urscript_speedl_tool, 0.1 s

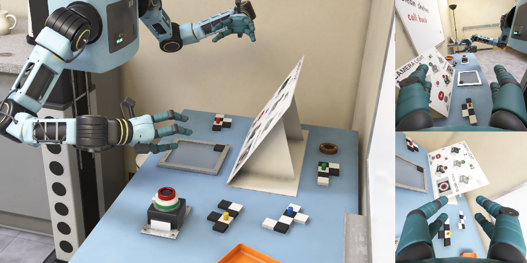R -41 556 1114, 83 25 50, 48 -76 -43, 49, tips 19 -31 131, 19 34 131, -19 34 131, -19 -34 131. L 128 474 1702, -25 11 -96, -96 11 26, 112, tips 19 66 131, 19 -66 131, -19 -66 131, -19 66 131. Base. Camera 1568, 1 44 90, 100 -1 0

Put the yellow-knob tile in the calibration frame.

speedl(in_tool([-0.121, 0.036, 0.150, 0.57, -0.42, -0.80]), a=5) # right
rq_move(165) # right
set_thumb([0.000, 0.023, 0.000]) # right
set_index([0.000, 0.030, 0.001]) # right
set_middle([0.000, 0.030, 0.001]) # right
set_ring([0.000, -0.030, 0.001]) # right
speedl(in_tool([0.000, 0.000, 0.000, 0.00, 0.00, 0.00]), a=5) # left
rq_move(0) # left
set_thumb([0.000, 0.000, 0.000]) # left
set_index([0.000, 0.000, 0.000]) # left
set_middle([0.000, 0.000, 0.000]) # left
set_ring([0.000, 0.000, 0.000]) # left
set_base([0.000, 0.000, 0.00])
